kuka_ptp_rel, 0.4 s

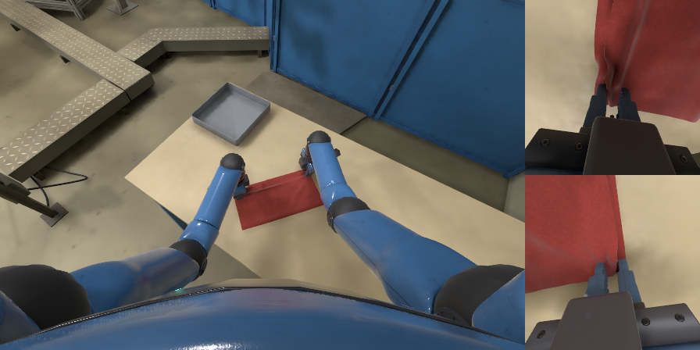R joints -3 30 48 0 -73 -105, 613 -187 818, 8 1 -100, 95 31 8, 18. L joints -16 15 72 -1 -85 -56, 508 96 817, 2 1 -100, -95 -31 -2, 19. Torso joints 776. Base. Head 0 60. Camera 97 0 1685, 50 0 -87, 0 -100 0

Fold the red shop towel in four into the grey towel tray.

R: PTP_REL {A1 -0.12, A2 -0.92, A3 1.29, A4 0.65, A5 3.69, A6 -0.03}
R: GRIP(21.5)
L: PTP_REL {A1 0.31, A2 0.05, A3 -0.09, A4 -1.82, A5 3.47, A6 -0.10}
